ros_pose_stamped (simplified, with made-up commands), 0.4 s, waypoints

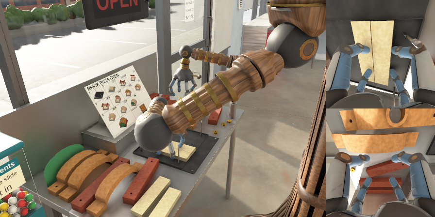R 750 -396 133, 10 0 -99, 70 71 7, 92, tips 0 -56 179, 56 0 179, 0 56 179, -56 0 179. L 578 82 35, 0 -26 -97, -72 68 -18, 91, tips 0 55 179, 56 0 179, 0 -56 178, -55 0 179. Base. Camera 20 1020 787, 48 -76 -43, -86 -51 -4
right_pose: {position: {x: 0.7505, y: -0.3959, z: 0.1333}, orientation: {x: 0.378, y: 0.925, z: 0.020, w: 0.048}}
right_gripper: {position: 0.0917}
right_thumb: {thumb_x: 0.0000, thumb_y: -0.0555, thumb_z: 0.1789}
right_index: {index_x: 0.0558, index_y: 0.0000, index_z: 0.1788}
right_middle: {middle_x: 0.0000, middle_y: 0.0558, middle_z: 0.1788}
right_ring: {ring_x: -0.0558, ring_y: 0.0000, ring_z: 0.1788}
left_pose: {position: {x: 0.5781, y: 0.0825, z: 0.0355}, orientation: {x: 0.385, y: -0.914, z: 0.119, w: 0.052}}
left_gripper: {position: 0.0909}
left_thumb: {thumb_x: 0.0000, thumb_y: 0.0550, thumb_z: 0.1787}
left_index: {index_x: 0.0556, index_y: 0.0003, index_z: 0.1787}
left_middle: {middle_x: -0.0002, middle_y: -0.0555, middle_z: 0.1785}
left_ring: {ring_x: -0.0554, ring_y: -0.0001, ring_z: 0.1788}
base: {forward: 0.0000, left: 0.0000, turn_left: 0.000}

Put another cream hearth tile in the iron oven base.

right_pose: {position: {x: 0.7505, y: -0.3958, z: 0.1333}, orientation: {x: 0.378, y: 0.925, z: 0.020, w: 0.048}}
right_gripper: {position: 0.0919}
right_thumb: {thumb_x: 0.0000, thumb_y: -0.0553, thumb_z: 0.1788}
right_index: {index_x: 0.0559, index_y: 0.0000, index_z: 0.1790}
right_middle: {middle_x: 0.0000, middle_y: 0.0559, middle_z: 0.1791}
right_ring: {ring_x: -0.0559, ring_y: 0.0000, ring_z: 0.1791}
left_pose: {position: {x: 0.5782, y: 0.0875, z: 0.0386}, orientation: {x: 0.384, y: -0.914, z: 0.120, w: 0.052}}
left_gripper: {position: 0.0904}
left_thumb: {thumb_x: 0.0000, thumb_y: 0.0552, thumb_z: 0.1787}
left_index: {index_x: 0.0561, index_y: 0.0004, index_z: 0.1787}
left_middle: {middle_x: -0.0003, middle_y: -0.0553, middle_z: 0.1785}
left_ring: {ring_x: -0.0552, ring_y: -0.0001, ring_z: 0.1788}
base: {forward: 0.0001, left: 0.0001, turn_left: 0.000}
